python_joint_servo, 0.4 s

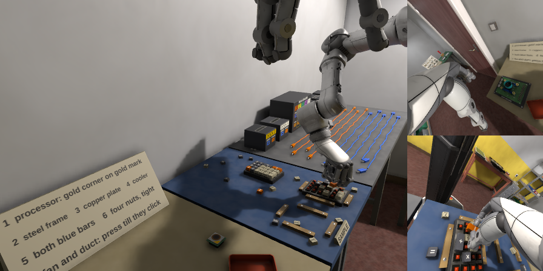R joints -16 79 -32 134 85 -47 -71, 243 -343 47, 1 0 -100, -17 99 0, 4, tips 17 36 122, 19 64 123, 7 48 73, -11 44 65. L joints 98 46 -63 85 -108 88 -121, 673 47 521, 0 0 -100, -100 0 0, 104, tips 9 10 133, 25 -112 135, 6 -113 135, -11 -113 131. Torso joints 862. Base. Camera 874 288 542, -28 -89 -36, -95 32 -4
right.servo_j([-0.276, 1.378, -0.556, 2.340, 1.476, -0.819, -1.239])
right.gripper.move(0.004)
right.move_thumb(0.017, 0.036, 0.122)
right.move_index(0.019, 0.064, 0.123)
right.move_middle(0.007, 0.048, 0.073)
right.move_ring(-0.011, 0.044, 0.065)
left.servo_j([1.709, 0.801, -1.094, 1.484, -1.893, 1.535, -2.113])
left.gripper.move(0.104)
left.move_thumb(0.009, 0.010, 0.133)
left.move_index(0.025, -0.112, 0.135)
left.move_middle(0.006, -0.113, 0.135)
left.move_ring(-0.011, -0.113, 0.131)
torso.move(0.862)
base.move(0.000, 0.000, 0.000)

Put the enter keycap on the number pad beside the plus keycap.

right.servo_j([-0.157, 1.362, -0.677, 2.348, 1.496, -1.048, -1.529])
right.gripper.move(0.000)
right.move_thumb(0.017, 0.039, 0.121)
right.move_index(0.019, 0.061, 0.122)
right.move_middle(0.007, 0.047, 0.073)
left.servo_j([1.709, 0.800, -1.094, 1.482, -1.893, 1.534, -2.114])
